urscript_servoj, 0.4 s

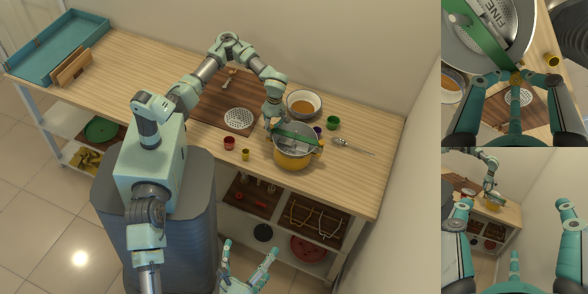R joints 23 61 30 108 -76 98 -148, 380 -343 397, 37 92 -10, 93 -37 -4, 142, tips 0 -82 147, 71 41 147, -71 41 147. L joints 110 66 -104 118 -116 109 -97, 411 341 154, 0 0 -100, -39 -92 0, 19, tips 0 20 147, 13 -9 146, -16 -7 146. Torso joints 352. Base. Camera 358 -790 1421, -9 62 -78, 99 12 -2
servoj([0.3942, 1.0663, 0.5264, 1.8798, -1.3298, 1.7089, -2.5803]) # right
rq_move(0) # right
set_thumb([0.000, -0.082, 0.147]) # right
set_index([0.071, 0.041, 0.147]) # right
set_middle([-0.071, 0.041, 0.147]) # right
servoj([1.9134, 1.1502, -1.8174, 2.0541, -2.0287, 1.9001, -1.6923]) # left
rq_move(221) # left
set_thumb([0.000, 0.020, 0.147]) # left
set_index([0.013, -0.009, 0.146]) # left
set_middle([-0.016, -0.007, 0.146]) # left
set_torso([0.352])
set_base([0.000, 0.000, 0.0000])

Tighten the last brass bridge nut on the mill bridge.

servoj([1.9186, 1.1477, -1.8216, 2.0547, -2.0252, 1.8996, -1.7420]) # left
rq_move(248) # left
set_thumb([-0.001, -0.001, 0.136]) # left
set_index([0.001, 0.014, 0.134]) # left
set_middle([0.007, 0.002, 0.133]) # left
set_base([0.000, 0.000, 0.0003])
